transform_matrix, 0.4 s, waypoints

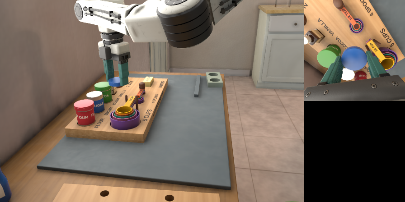R 795 20 140, -1 0 -100, -87 50 1, 57. Base. Camera 502 810 436, 20 -89 -41, -98 -20 -4
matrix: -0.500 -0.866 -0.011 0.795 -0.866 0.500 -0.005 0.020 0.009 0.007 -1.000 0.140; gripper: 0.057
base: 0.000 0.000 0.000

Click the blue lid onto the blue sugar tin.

matrix: -0.499 -0.866 -0.004 0.857 -0.866 0.500 -0.003 0.059 0.005 0.002 -1.000 0.133; gripper: 0.051
